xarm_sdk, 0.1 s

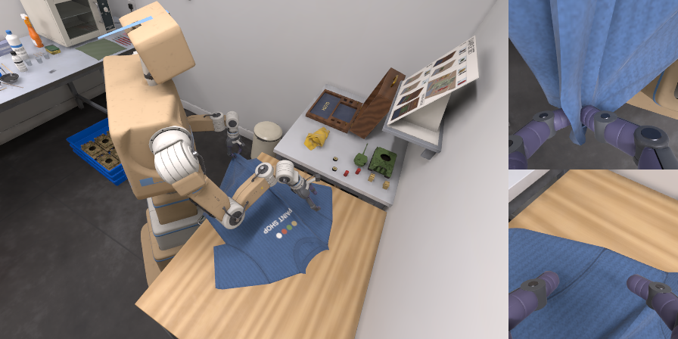R 546 -340 933, 66 -26 -71, -37 -93 0, 60, tips 0 -38 146, 0 38 147. L 361 137 772, 5 -13 -99, -94 -35 0, 0, tips 0 -4 142, 0 -21 144. Base. Camera -10 -768 1795, 32 58 -75, 92 -38 10
right.set_servo_cartesian([545.9, -340.1, 932.6, 179.7, -44.9, -21.3])
right.set_gripper_position(402)
right.move_thumb(0.0, -38.5, 145.9)
right.move_index(0.0, 37.8, 146.5)
left.set_servo_cartesian([360.8, 136.6, 772.2, 179.8, -7.9, -69.5])
left.set_gripper_position(0)
left.move_thumb(0.0, -4.0, 142.2)
left.move_index(0.0, -20.6, 143.9)
base.move(0.0, 0.0, 0.0)

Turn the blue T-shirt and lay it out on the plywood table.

right.set_servo_cartesian([555.6, -372.3, 913.7, 180.0, -45.3, -29.0])
right.set_gripper_position(403)
right.move_thumb(0.0, -38.0, 146.0)
right.move_index(0.0, 38.1, 146.6)
left.set_servo_cartesian([360.8, 136.6, 772.2, 179.8, -7.9, -69.6])
left.move_thumb(0.0, -28.1, 124.0)
left.move_index(0.0, 19.2, 121.6)
base.move(-0.1, -0.1, 0.0)
